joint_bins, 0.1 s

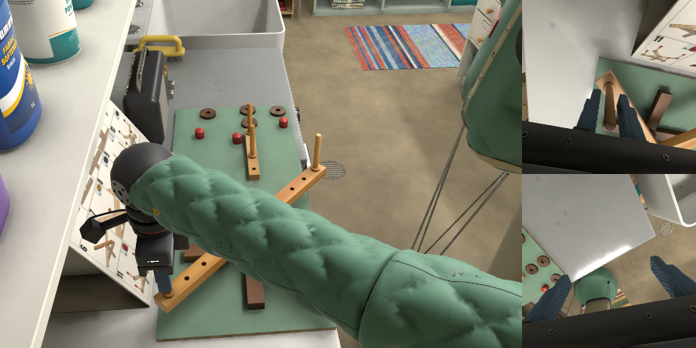R joints 110 59 -106 109 -80 88 -131, 733 -331 271, 0 0 -100, 0 -100 0, 110. L joints 109 82 -115 108 90 -82 44, 653 589 142, 0 0 -100, 31 -95 1, 24. Torso joints 701. Camera 399 1017 769, 17 -73 -66, -97 -24 1

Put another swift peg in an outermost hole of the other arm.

128 128 128 128 128 128 128 255 129 128 130 128 129 125 128 56 128
